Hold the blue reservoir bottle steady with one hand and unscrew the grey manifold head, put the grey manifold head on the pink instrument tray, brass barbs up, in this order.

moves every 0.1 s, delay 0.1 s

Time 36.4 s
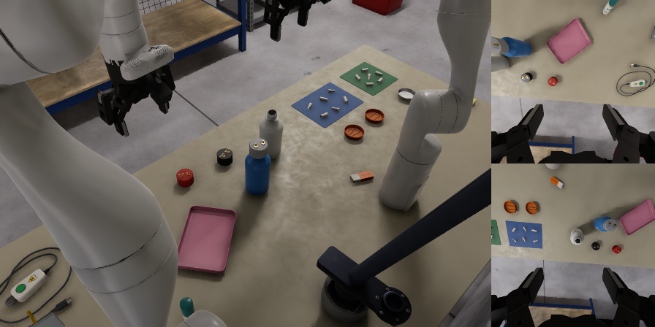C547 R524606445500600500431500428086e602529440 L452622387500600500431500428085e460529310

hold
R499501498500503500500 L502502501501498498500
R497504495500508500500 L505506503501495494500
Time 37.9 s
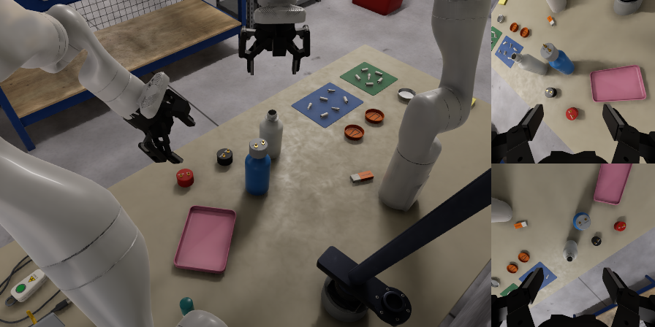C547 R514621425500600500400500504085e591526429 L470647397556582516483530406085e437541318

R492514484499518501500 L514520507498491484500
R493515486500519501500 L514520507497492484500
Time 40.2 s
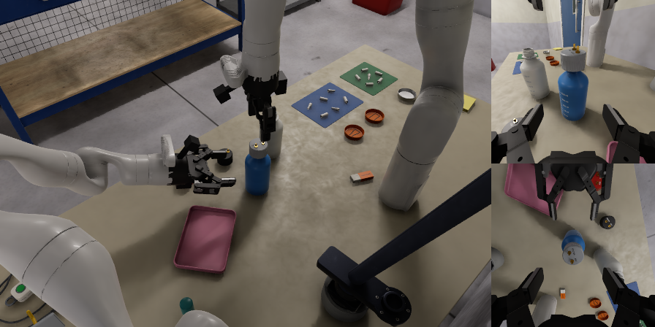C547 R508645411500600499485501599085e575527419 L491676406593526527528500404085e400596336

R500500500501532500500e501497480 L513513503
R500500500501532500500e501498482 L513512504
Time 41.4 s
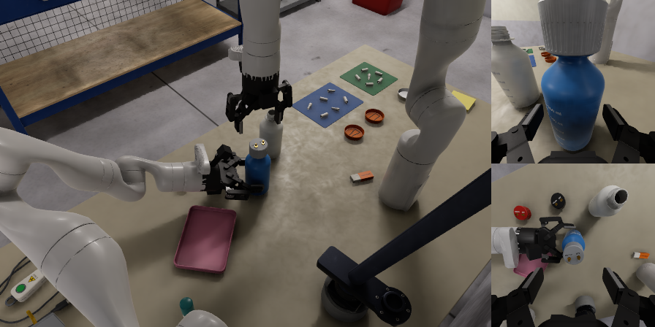C547 R507645411500600500597500524085e574526397 L509687411593526527528500404085e403608347

R500501500500533499500e495503479 L503501501500500500460
R501500500500534499500e495504477 L500500501500499500460
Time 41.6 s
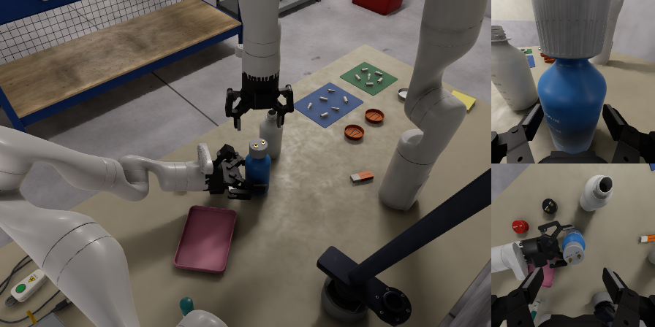C547 R507645411500600499600500498085e573527392 L510687411593526527528500404079e404608348

R500500500501534500500e494506473 L500499500500499500460
R500500500501535500500e492508468 L499500500500500500460
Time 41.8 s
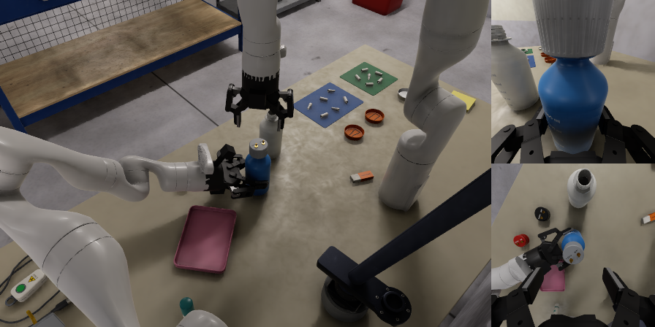C547 R508645411500600500598500478085e573527389 L510687411593526527528500404064e404608348

R500500501500536500500e488512463 L499500500500500500490
R500503501500533500495e486514463 L500500500500500500490
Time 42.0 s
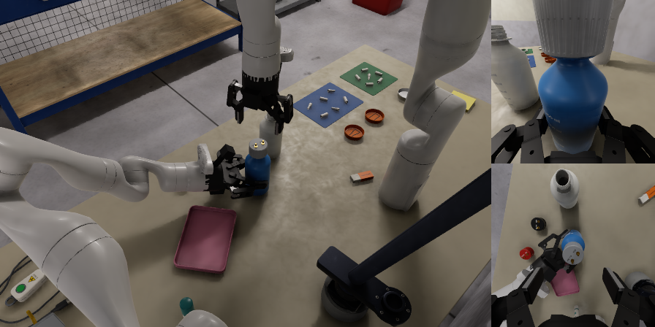C547 R508645411500600500584500446085e570530378 L510687412593526527528500404063e403608347

R500512500500524500500e485513474 L500500500500500500490
R501520500500516500488e484511484
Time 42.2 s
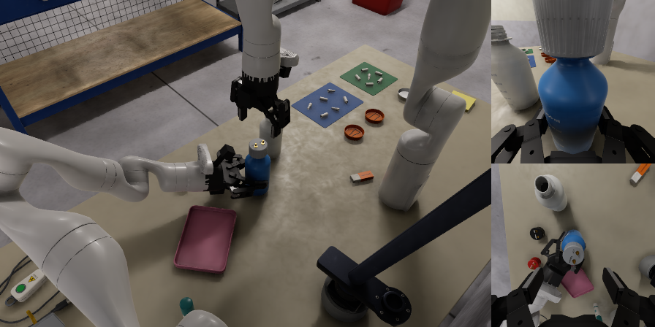C547 R507647411500600500572500431081e567533372 L510687411593526527528500404063e403608347

R501525501500513500500
R501526500500513500496
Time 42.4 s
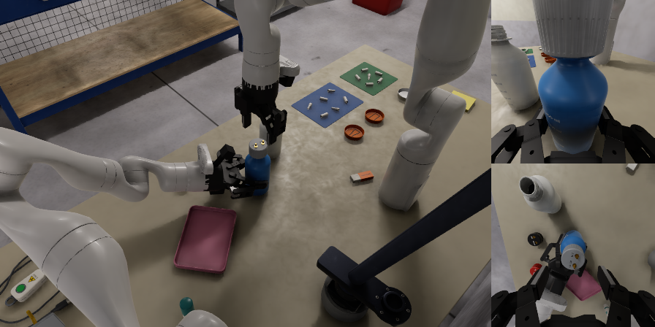C547 R508653411500600500564500424073e563536369 L510687411593526527528500404063e403608347

R500523500500513500500
R500519500500511500497
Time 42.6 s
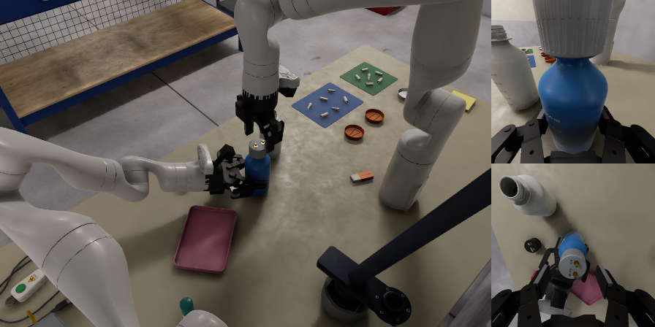C547 R508658411500600500556500417069e559538367 L510687411593526527528500404063e403608347

R501515500499508500500
R500509501500505500500
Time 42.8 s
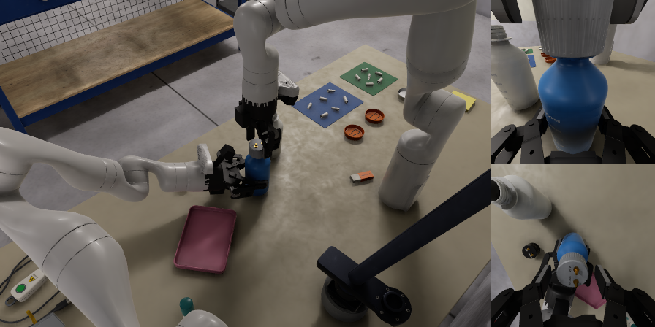C547 R508662411500600500551500414066e556540366 L510687412593526527528500404063e403608347

R500504500
hold
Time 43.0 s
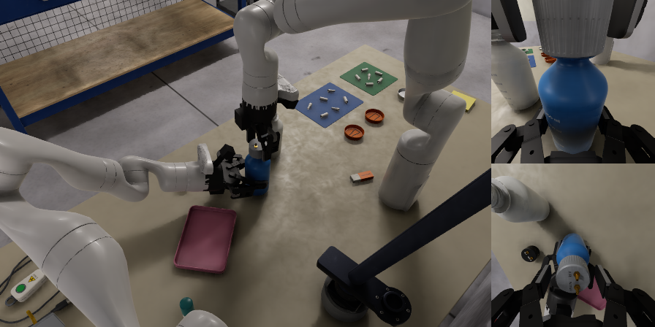C547 R508663411501600500549500413066e556541365 L510687412593526527528500404063e403608347

hold
R500499500499500501460
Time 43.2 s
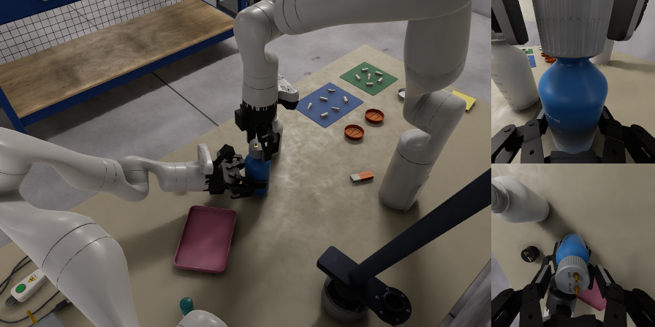C547 R508663411500600500549500413066e556541365 L510687412593526527528500404063e403608347

R500500500500500501460
R500500500500500500460
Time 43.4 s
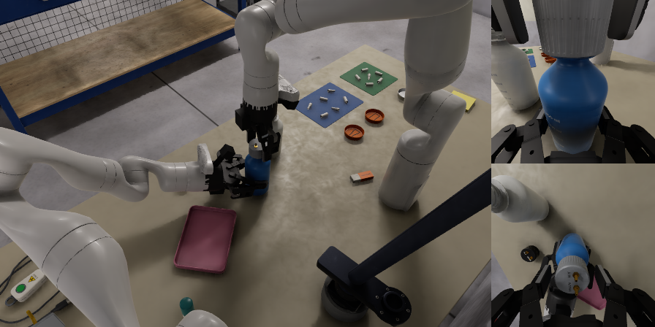C547 R508663411500600500549500413060e556540366 L510687412593526527528500404063e403608347

R500500500500500499460
R500500500500500500490
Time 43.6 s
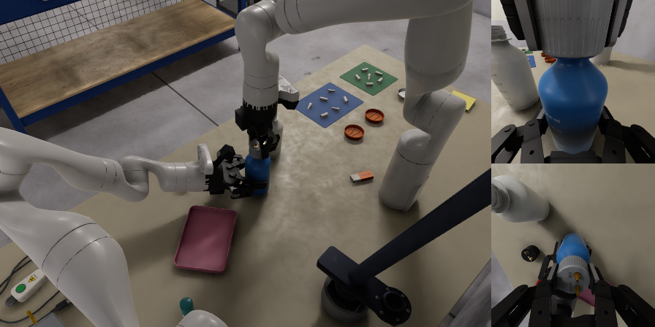C547 R508663411500600500549500413044e556540365 L510687411593526527528500404063e403608347

R500500500500500500490
R500500500500500500490
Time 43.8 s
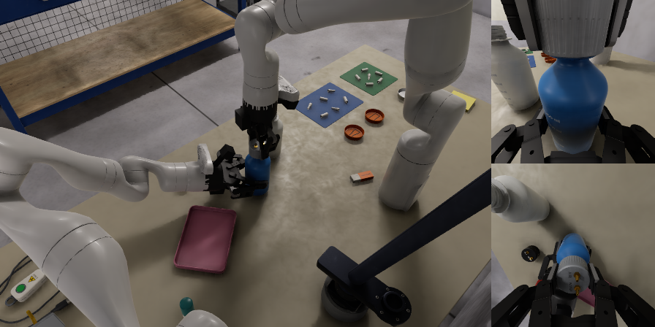C547 R508663411500600500549500413044e556540366 L510687411593526527528500404063e404608347

hold
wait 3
R500500499500487500500e505491516
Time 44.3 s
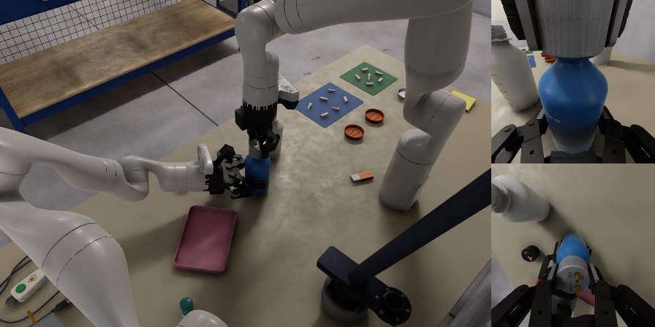C547 R508663411500600500549500413044e556540365 L510687412593526527528500404063e403608347

R500500499500473500500e509484529
R500500499500467500500
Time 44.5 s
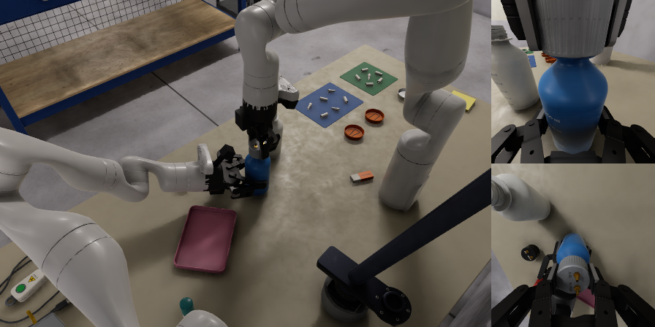C547 R508663411500600500559500420044e558537371 L510687412592526528529500404063e403609346

R501500499499467500500
R501500499499467500500 L501500500
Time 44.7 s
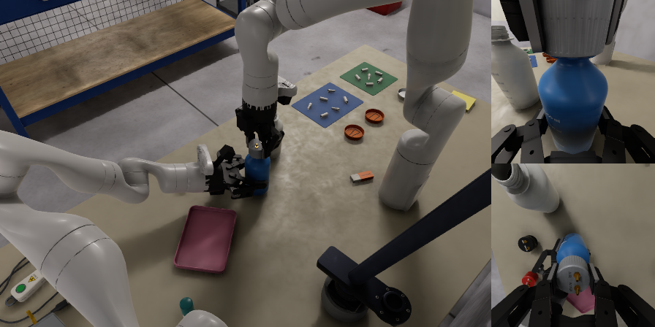C547 R507663411500600500577500437044e559535375 L510687411592526528529500404063e403608347

R501500499500468500500
R500500500500469500500
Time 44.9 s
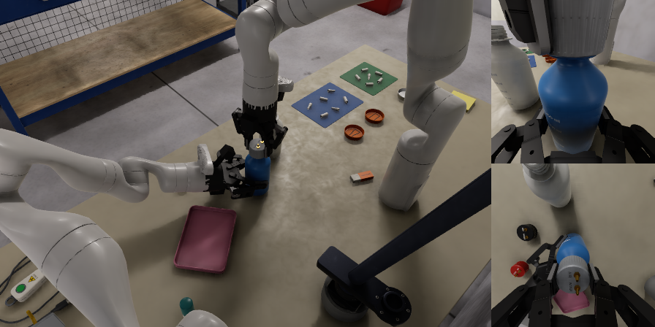C547 R508663411500600500591500458044e560534378 L510687411593526527528500404063e403608347

R500500500499469500500
R500500500499469500500
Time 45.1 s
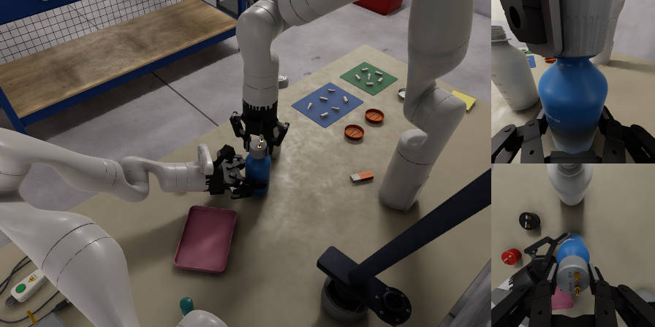C547 R508663411500600500598500481044e561533382 L510687411593526527528500404063e403608347

R500500499500470500500
R500500499500470500500
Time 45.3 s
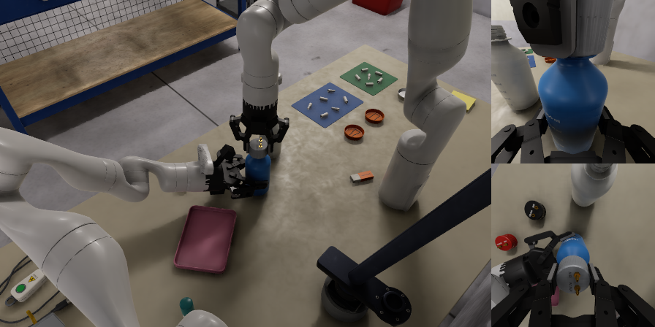C547 R508663411500600500600500504044e562532384 L510687411593526527528500404063e403608347

R501500500500470500500
R501500500499471500500e503495521
